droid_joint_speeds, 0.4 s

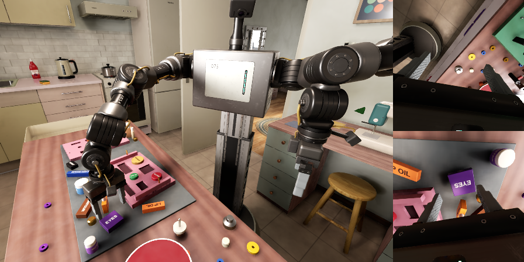R joints 90 3 -129 43 -61 28 -122, 670 -187 914, -1 0 -100, 98 -19 -1, 73. L joints 117 48 -115 121 -77 13 70, 451 330 1083, 0 0 -100, 100 0 0, 110. Torso joints 812. Base. Camera 947 266 1413, -80 -41 -43, -46 89 2

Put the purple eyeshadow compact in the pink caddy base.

[-0.15, -0.10, 0.00, -0.37, -0.04, 0.07, -0.23, 0.34, 0.00, 0.00, 0.00, -0.01, 0.00, 0.00, 0.00, 0.00, -0.001, 0.000, 0.000, 0.000]
